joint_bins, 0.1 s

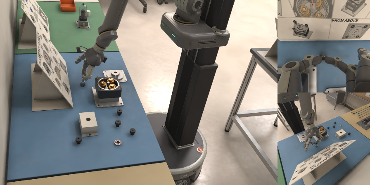R joints -14 50 -14 121 -5 -15 120, 596 -18 66, 39 -10 -91, -18 -98 3, 7, tips 0 -17 158, 30 110 168, 0 13 160, -30 111 168. Torso joints 885. Base. Camera 960 1364 1044, -37 -72 -59, -92 37 12

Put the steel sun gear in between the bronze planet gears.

128 127 128 128 128 129 128 0 128 128 128 128 126 129 128 128 128 128 128 128 128 128 128 128
